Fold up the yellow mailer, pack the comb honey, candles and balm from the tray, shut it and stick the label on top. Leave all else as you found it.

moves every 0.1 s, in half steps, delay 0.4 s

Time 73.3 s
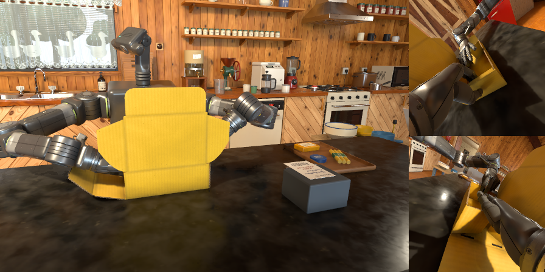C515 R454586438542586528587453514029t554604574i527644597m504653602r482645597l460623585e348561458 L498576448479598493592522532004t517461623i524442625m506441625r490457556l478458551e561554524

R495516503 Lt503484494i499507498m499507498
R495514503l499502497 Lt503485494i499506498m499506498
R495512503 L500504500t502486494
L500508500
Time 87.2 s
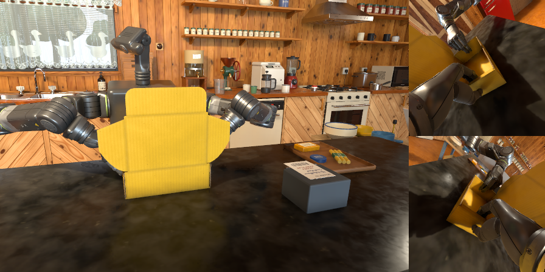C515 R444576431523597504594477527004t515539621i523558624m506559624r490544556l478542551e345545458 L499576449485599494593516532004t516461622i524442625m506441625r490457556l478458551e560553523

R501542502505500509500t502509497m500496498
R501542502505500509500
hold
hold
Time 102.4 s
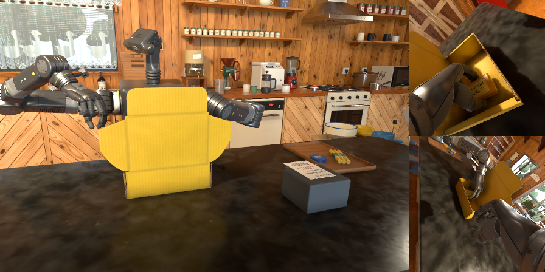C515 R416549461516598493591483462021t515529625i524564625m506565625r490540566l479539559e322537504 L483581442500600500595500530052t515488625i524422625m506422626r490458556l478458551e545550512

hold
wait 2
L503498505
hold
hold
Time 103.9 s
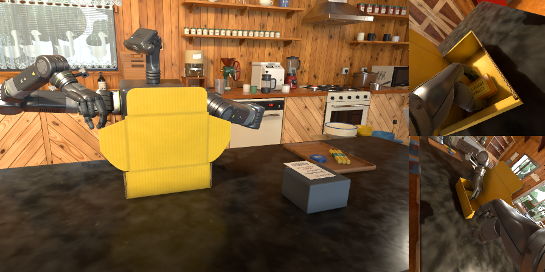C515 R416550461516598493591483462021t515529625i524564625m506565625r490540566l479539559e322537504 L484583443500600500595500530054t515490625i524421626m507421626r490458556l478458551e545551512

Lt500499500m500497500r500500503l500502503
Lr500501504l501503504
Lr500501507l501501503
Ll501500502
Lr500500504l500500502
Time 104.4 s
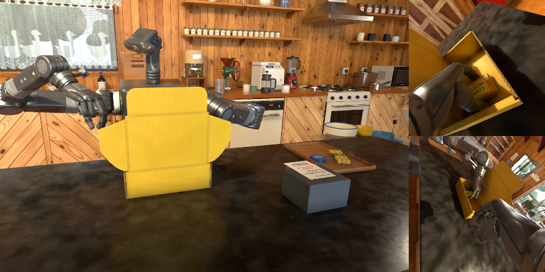C515 R416550461516598493591483462021t515529625i524564625m506565625r490540566l479539559e322537504 L484583443500600500595500530062t515494625i524417626m507417626r490458556l478458551e545551512

Lr500500502
L502476503t500496500i500504500m500505500r500500502l501501504
L502436503
L505398504t500496500i500504500
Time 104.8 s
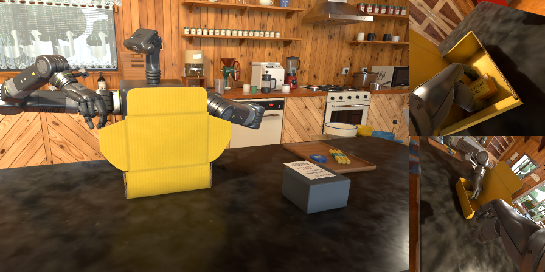C515 R416550461516598493591483462021t515529625i524564625m506565625r490540566l479539559e322537504 L484583443500600500595500530061t515492625i524415626m507415626r490460563l478460555e545551512

L510382506t500500499i500501500e490436494
L536398514499492498500t500496499i500503499m500503499r500500499l500500499e513444511
L569436525500478500500t500499500i500501500m500501500r500501500l500499500e547468538
L602472535500466500500t500497500i500502500m500502500l500499500e574494562
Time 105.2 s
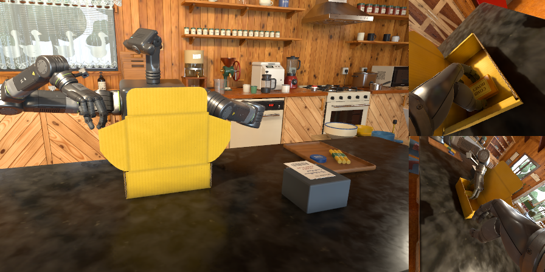C515 R416550461516598493591483462021t515529625i524564625m506565625r490540566l479539559e322537504 L484576443500600500595500530054t515489625i524419626m507419626r490460566l479461559e544546512

L617490540500462500500t500500501i500499500m500499500l500500501e581504574
L619500544500458500500e579508579
L616502543500452500500i500499500r500499500e573506585
L618500542500444500500e567502591
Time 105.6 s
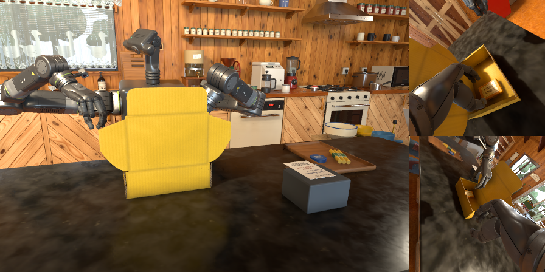C515 R416550461516598493591483462021t515529625i524564625m506565625r490540566l479539559e322537504 L490560445500600500593500536050t515486624i524421625m507422625r490460566l479461559e548539514

L618498542500438500500e559500593
L619500544500432500500e551498595
L618500542500430500500t500500499
L618498542500432500500
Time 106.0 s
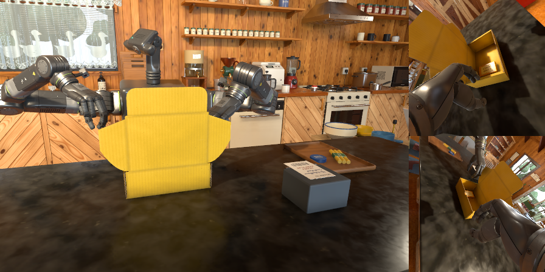C515 R416550461516598493591483462021t515529625i524564625m506565625r490540566l479539559e322537503 L512560452500600500580500560050t515486625i524421625m507421625r490460566l478461560e563540530

L618502542502432499500
L617500540502432499500
L617500540500430500500
L615500541500430500500
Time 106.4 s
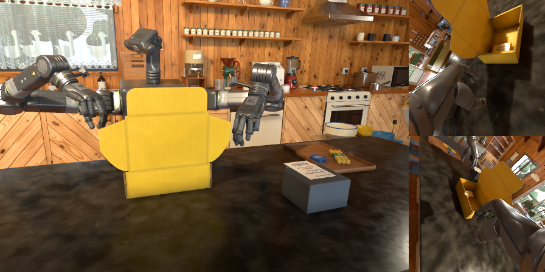C515 R416549461516598493591483462021t515529625i524564625m506565625r490540566l479539559e322536504 L534560460500600499547501588050t515486625i524420625m507421625r490460566l478461560e573540548

L616500543500432500500
L616500543502432499500e507496544
L618500542501430497500
L615500541501432497500
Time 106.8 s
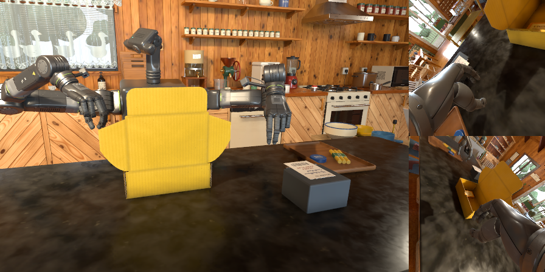C515 R416550461516598493591483462021t515529625i524564625m506565625r490540566l479539559e322536504 L557560467500600500503500600051t515486624i524420625m507421625r490460566l478461560e578541562

L614500539499432498500
L615506541500432500500
L612512540500432500500
L612518540502432499500
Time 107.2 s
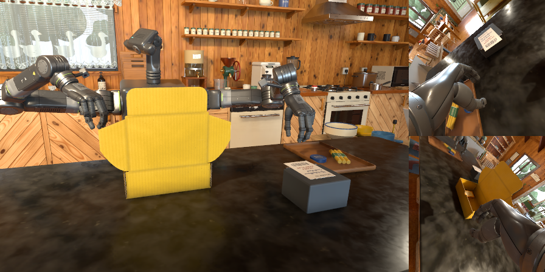C515 R416550461516598493591483462021t515529625i524564625m506565625r490540566l479539559e322537503 L580561475500600500458500591051t515486624i524420625m507421625r490460566l478461560e579540571

L609522540501434497500e499498494
L597522535501442497500
L586518530499450498500
L558512522500464500500
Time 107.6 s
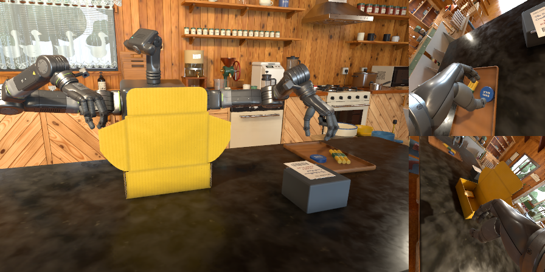C515 R416549461516598493591483462021t515529625i524564625m506565625r490540566l479539559e322537503 L602562483499600500422500563051t515486624i524420625m507421625r490460566l478461560e580541573

L529506511
L507500505502494499500
hold
hold
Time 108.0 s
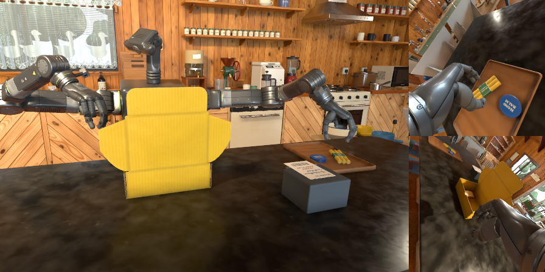C515 R416549461516598493591483462021t515529625i524564625m506565625r490540566l479539559e322537503 L622567490500600500404500527051t515486624i524420625m507421625r490460566l478461560e579541570

hold
hold
L496496500
L495496498
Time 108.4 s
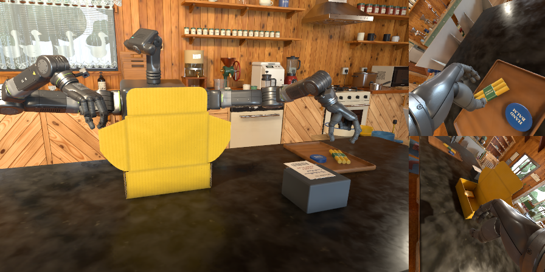C515 R416550461516598493591483462021t515529625i524564625m506565625r490540566l479539559e322537503 L626568491500600500402500519051t515486624i524420625m507421625r490460566l478461560e579541569

hold
hold
hold
L497532495t500501500i500499500m500499500
L497566490
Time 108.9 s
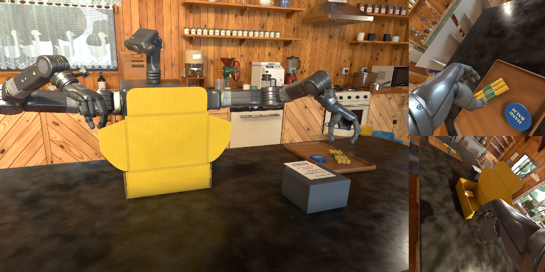C515 R416550461516598493591483462021t515529625i524564625m506565625r490540566l479539559e322537503 L625568491500600501402500519051t515486624i524420625m507421625r490460566l478461560e579541568

L497584490
L498568497
L498538501
L499514503
hold
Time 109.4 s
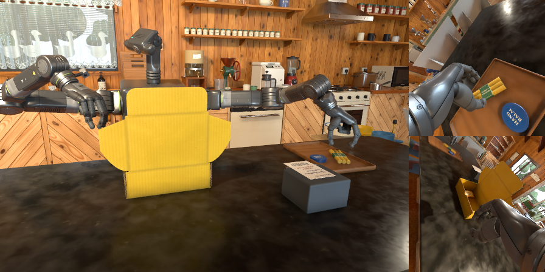C515 R416550461516598493591483462021t515529625i524564625m506565625r490540566l479539559e322537503 L625576489500600501402500519052t515487624i524420625m507420625r490460566l478461560e579544569

hold
hold
hold
Lt500497500i500503500m500502500
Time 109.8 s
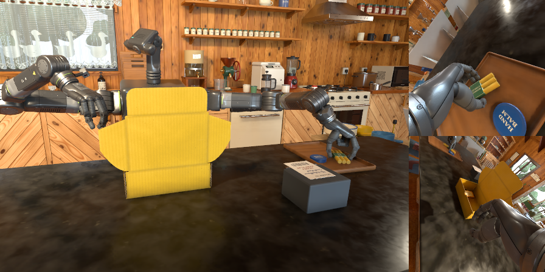C515 R416549461516598493591483462021t515529625i524564625m506565625r490540566l479539559e322537503 L625583489500600500402500519052t515487624i524420625m507420625r490460566l478461560e579546569

Lt500492500i500508500m500508500
Lt500495500i500506500m500506500
Lt500495500i500502500m500502500r500500499l500500499
Lt500491499i499503499m500502499r500500497l501500497
Lt501489498i499504499m500504498
Lr500500497l501499497
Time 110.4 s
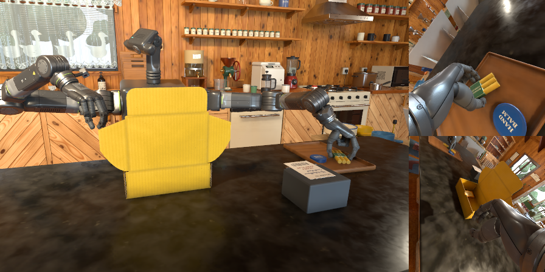C515 R416550461516598493591483462021t515529625i524564625m506565625r490540566l479539559e322537503 L625583489500600500402500519046t515484624i524422625m507423625r490460566l478461560e579546569

Lt501490499i500506500m499506499r500500497
Lr500500497l500500498
Lr500500497l500500498
Lt500490498m500505499r500500497l500500498
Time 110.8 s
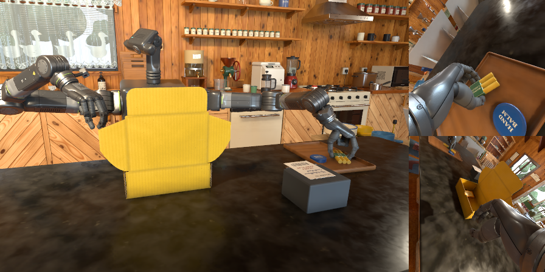C515 R416550461516598493591483462021t515529625i524564625m506565625r490540566l479539559e322537503 L625583489500600501402500519040t515480624i523425625m507425625r490460564l479461558e579546569

hold
L498480501r500499497l500499498
L498448501e499480494
L492416498497502499500
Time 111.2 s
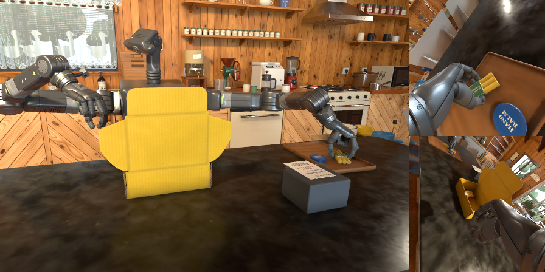C515 R416550461516598493591483462021t515529625i524564625m506565625r490540566l479539559e322537503 L625583489500600500402500519040t515480624i524425626m506426625r490460560l479460555e579546569

L479400496499508498500r500499499l500499499
L457416490500518500500
L436446481500534500500
L415476475500546500500r499499499l500500499
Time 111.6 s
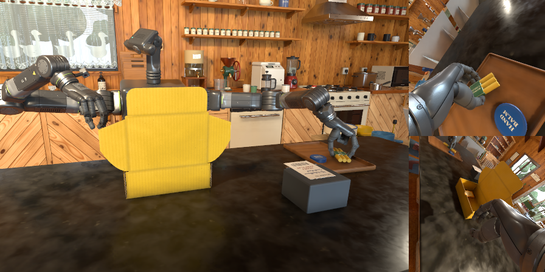C515 R417550461516599493591483462021t515529625i524564625m506565625r490540566l479539559e322537503 L625580489500600501402500519040t515480624i524425626m506426625r490459557l478459552e579544569

L398488470500556500500
L386490465500560500500e501498511
L381492464501564502500e500496504
L378492463501564502500e499494498
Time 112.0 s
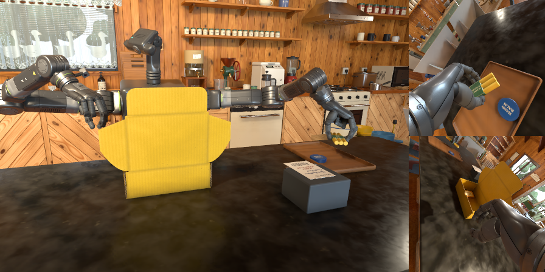C515 R416549461516598493591483462021t515529625i524564625m506565625r490540566l479539559e322537503 L618565487500600500405500530040t515480624i524425626m506426625r490458556l478458551e579540568

L378492463499562503500
L378492463498562501500
L383494463498562501500
L381494464500564500500
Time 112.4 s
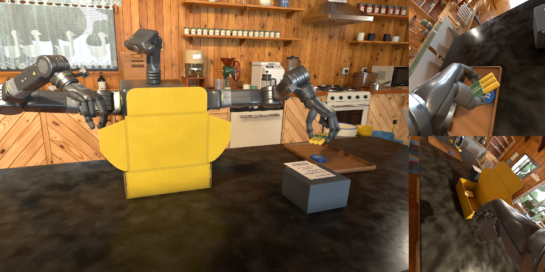C515 R416549461516598493591483462021t515529625i524564625m506565625r490540566l479539559e322537503 L595563479501600501426500568040t515480624i524426626m506426625r490458556l478458551e579540570

L380492462501564502500
L381490464501562502500e491492455
L381492464498562501500
L382492465498564501500
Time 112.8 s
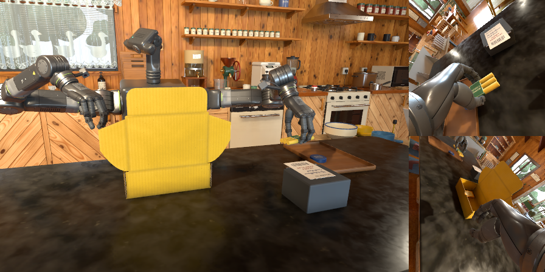C515 R416550461516599493591483462021t515529625i524564625m506565625r490540566l479539559e322536504 L575562473501600500455500589040t515480624i524426626m506426625r490458556l478458551e579540568

L381492464498564501500
L383492463501564502500
L383492463500562500500
L384494464500562500500e461496419
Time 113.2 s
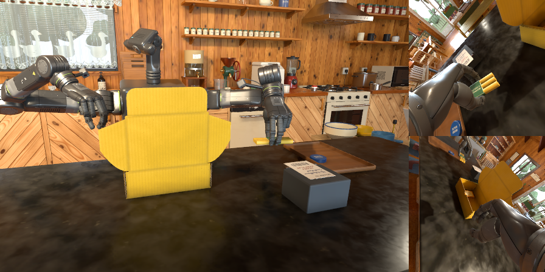C515 R416550461516599493591483462021t515529625i524564625m506565625r490540566l479539559e322537503 L552561465501600500496500600040t515480624i524426626m506426625r490458556l478458551e577539559

L381494464498562501500e453496416
L381492464498562501500e444498412
L381490464498562501500e433500409
L382496465500558500500e425498411
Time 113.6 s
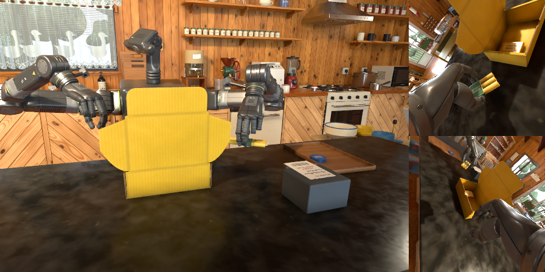C515 R416550461516598493591483462021t515529625i524564625m506565625r490540566l479539559e322537503 L527560457501600500543499590040t515480624i524426626m506426625r490458556l478458551e570540540

L384500464500548500500e420496419
L384504464500540500500e414496424
L384506464498536501500e410498429
L389506466498532501500
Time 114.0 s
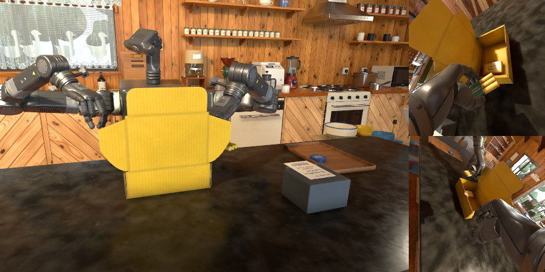C515 R416550461516598493591483462021t515529625i524564625m506565625r490540566l479539559e322537503 L506559450500600500572500569040t515480624i524426626m506426625r490458556l478458551e561539528

L396504469498530501500
L418502477500522500500
L459500489500512500500
hold
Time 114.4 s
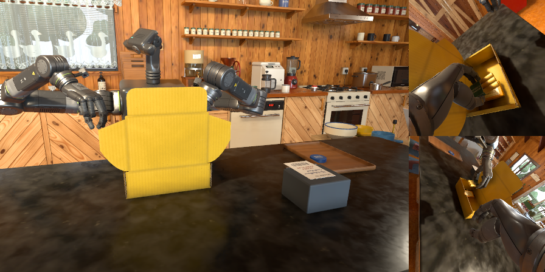C515 R416550461516598493591483462021t515529625i524564625m506565625r490540566l479539559e322537504 L483560443500600500589500545040t515480624i524426626m506426625r490458556l478458551e545538512

hold
hold
hold
L499498503
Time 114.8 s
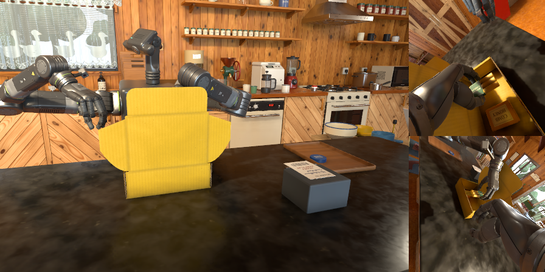C515 R416550461516598493591483462021t515529625i524564625m506565625r490540566l479539559e322537503 L467561438500600501595499530040t515480624i524426626m506426625r490458556l478458551e530538504

L500498504
L503498505
hold
hold
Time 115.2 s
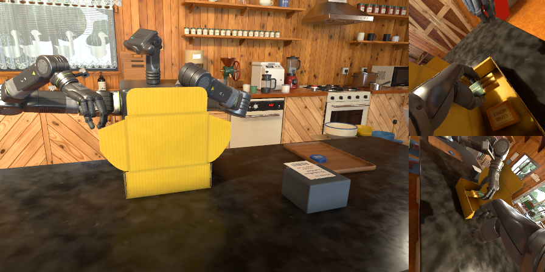C515 R416550461516598493591483462021t515529625i524564625m506565625r490540566l479539559e322537503 L468561438500600500595500530040t515480624i524426626m506426625r490458556l478458551e530538504

hold
L500524504
L498552505
L500576504e514542504
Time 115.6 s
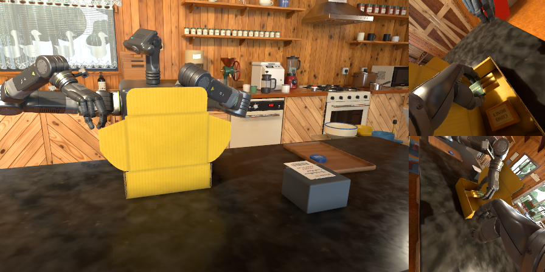C515 R416550461516598493591483462021t515529625i524564625m506565625r490540566l479539559e322537503 L468561438500600500595500530040t515480624i524426626m506426625r490458556l478458551e530538504

L500574504e512538505
L500568504e510536506
L498558505e506534503
L500540504e504524503
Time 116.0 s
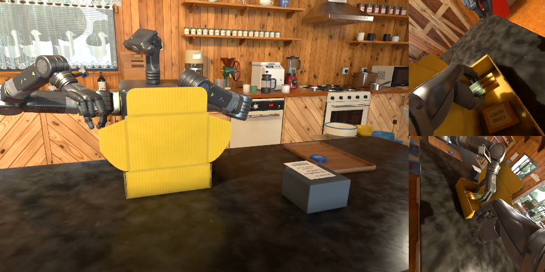C515 R416550461516598493591483462021t515529625i524564625m506565625r490540566l479539559e322537503 L467568438500600500595500530040t515480624i524426626m506426625r490458556l478458551e531541504

L502524503
L501510502
L501508502
hold
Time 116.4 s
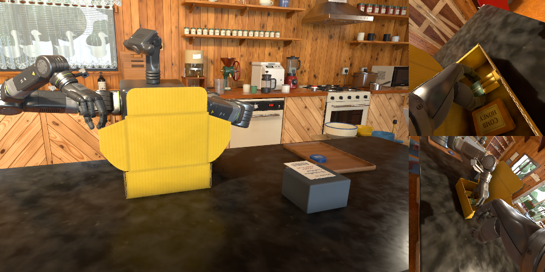C515 R416550461516598493591483462021t515529625i524564625m506565625r490540566l479539559e322537503 L467582439500600500595500530040t515480624i524426626m506426625r490458556l478458551e534549505

hold
Lt501492499i499504499m500503499
Lt500497500i500501500m500501500
Lt500501500i500499500m500499500
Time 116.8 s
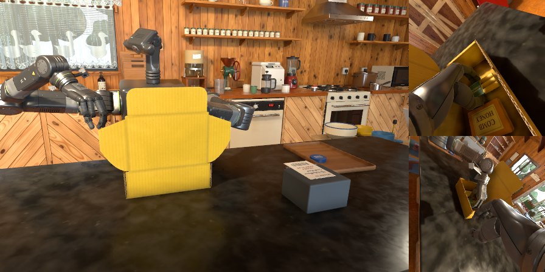C515 R416550461516598493591483462021t515529625i524564625m506565625r490540566l479539559e322537504 L467583439500600500595500530040t515480624i524426626m506426625r490458556l478458551e534550505

Lt500501500m500499500
Lt500502500i500498500m500498500
Lt500502500i500497500m500497500
Lt500503500i500496500m500496500
L502500503t500504500i500495500
Lm500497500
Lt500503500i500497500
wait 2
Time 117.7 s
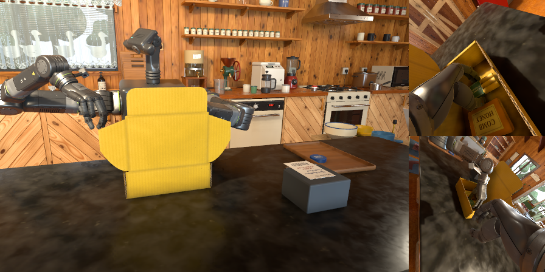C515 R416550461516598493591483462021t515529625i524564625m506565625r490540566l479539559e322537503 L467583439500600500595500530045t515483624i524423625m506422625r490458556l478458551e534550505

L501460502t500504500i500496500m500497500r500501502l500501501
L501420502t500505500r500501504l501501504
L504384503t500502500i500499500m500499500r500502507l501503504
L512388509i500502500m500501500l501501505e493438499
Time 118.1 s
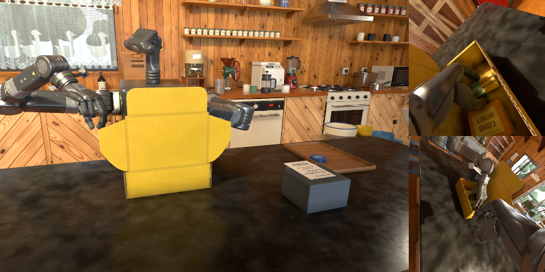C515 R416550461516598493591483462021t515529625i524564625m506565625r490540566l479539559e322537503 L467583439500600500595500530051t515485624i524420625m506420625r490458556l478458551e534550506

L545414518500496500500t501498500r500500504e525454516
L577446528500490500500r500500502l501500503e553476530
L605476535500486500500t500499500r500500502l500500502e578500545
L611490539500486500500r500500502l500500502e579508552
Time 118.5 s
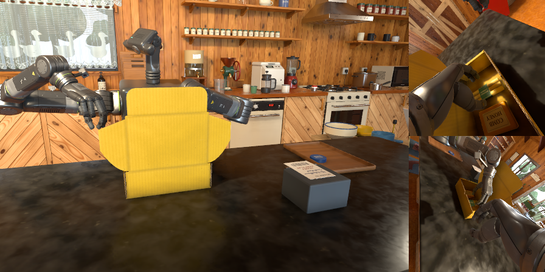C515 R416550461516598493591483462021t515529625i524564625m506565625r490540566l479539559e322537504 L468569439500600500595500530057t514489624i524417625m506418625r490460561l478461555e533544505

L612500540500484500500e581512558
L611500539500482500500e576510563
L609500540500478500500e571510566
L611500539501476502500e566510568
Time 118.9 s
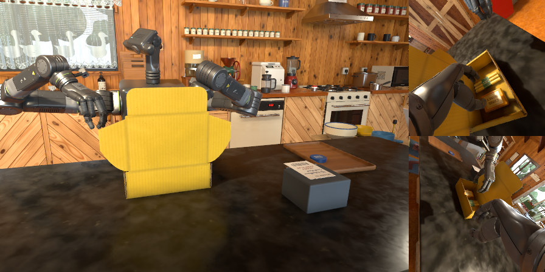C515 R416550461516598493591483462021t515529625i524564625m506565625r490540566l479539559e322537503 L482559444500600500593500536054t515488624i524419625m506418625r490460565l478461558e541538510

L612498540500476500500e560508570
L614502539500474500500e555508573
L611500539500474500500e548506574
L611500539500474500500
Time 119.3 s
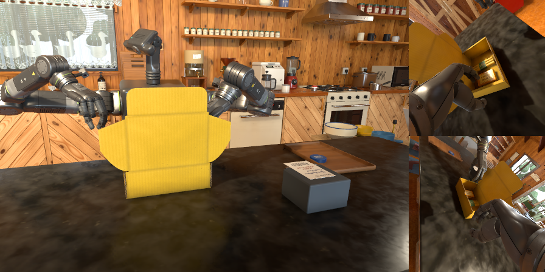C515 R416550461516598493591483462021t515529625i524564625m506565625r490540566l479539559e322537503 L503560451500600499588500548054t515487624i524419625m506418625r490459566l478461559e557541522

L612500540502474499500
L611500539502474499500
L611500539500474500500
L611500539500474500500
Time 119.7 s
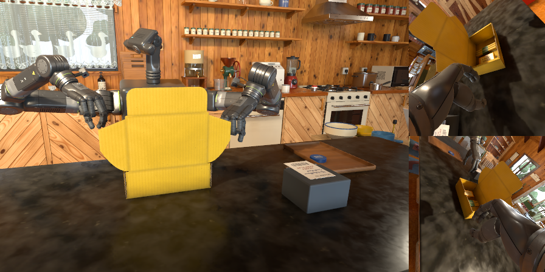C515 R416549461516598493591483462021t515529625i524564625m506565625r490540566l479539559e322537504 L525560458500600499578501563054t515487624i524419625m506418625r490459566l478461559e568542536

L609500540500476500500e520498560
L611500539502474499500e516496553
L611500539500474500500e513496552
L611502539500474500500
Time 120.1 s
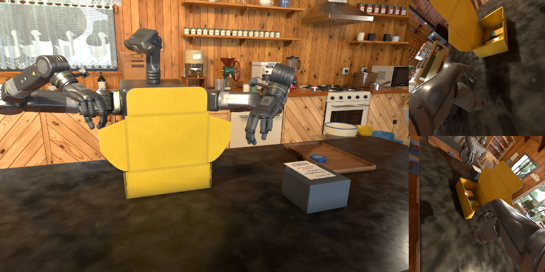C515 R416550461516598493591483462021t515529625i524564625m506565625r490540566l479539559e322537504 L547560465500600499566501575054t515487624i524419625m506418625r490459566l478461559e574544550

L608506538499474498500
L607514539501474497500
L608520538502474499500
L608522538500476500500
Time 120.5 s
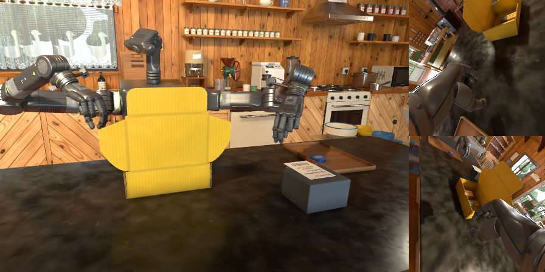C515 R416549461516598493591483462021t515529625i524564625m506565625r490540566l479539559e322537504 L568561472499600500552500585054t515487624i524419625m506418625r490459566l478461559e578543560

L600522535500476500500
L587518532499480498500
L554512522499486498500
hold
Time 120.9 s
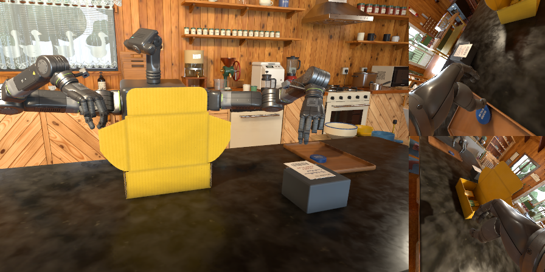C515 R416550461516598493591483462021t515529625i524564625m506565625r490540566l479539559e322537504 L592565480499600500535500594054t515487624i524419625m506418625r490459566l478461559e579545569

L501498502
hold
hold
L497508502500488500500t500506500i500494500m500495500
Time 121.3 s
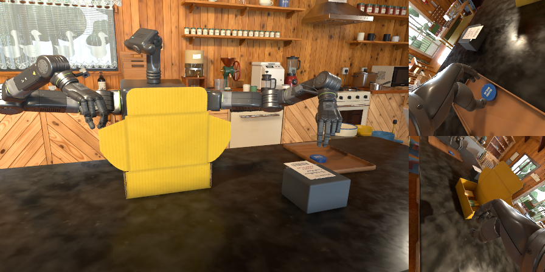C515 R416550461516599493591483462021t515529625i524564625m506565625r490540566l479539559e322537504 L604568484500600500525501597054t515487624i524419625m506418625r490459566l478461559e579545571

L497522502500476500500t500507500i500493500m500494500
L497532502500468500500
L498534501500468500500
L497536502500470500500
